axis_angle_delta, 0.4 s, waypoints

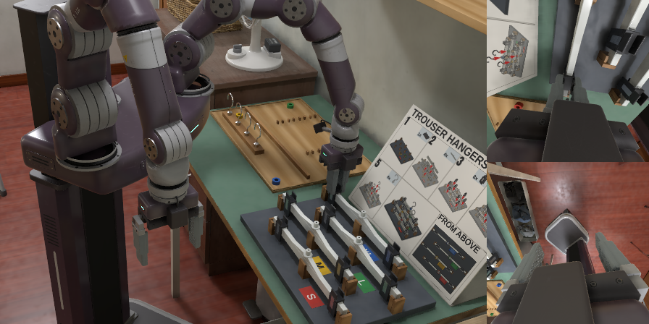R 309 -278 211, 0 0 -100, -52 -85 0, 94. L 455 263 80, 0 0 -100, -62 -78 0, 18. Base. Camera 780 -980 931, -36 76 -53, 89 46 6

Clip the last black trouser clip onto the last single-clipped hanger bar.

right position: 0.1 0.0 0.0; rotation: -0.73 0.68 -0.08 0.1
left position: 0.0 0.0 0.4; rotation: -0.75 0.16 -0.64 0.4; gripper: 0.0
base: 0.0 0.0 0.0
